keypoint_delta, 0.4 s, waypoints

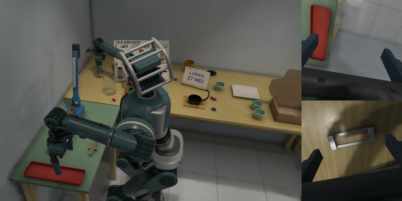R -320 1075 1755, -1 100 0, -2 0 100, 110. L -275 821 661, 0 100 0, -12 0 -99, 110. Base. Camera 1897, 4 61 79, 100 -7 0

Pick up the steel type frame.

R503545499499499500503499500 B500500500
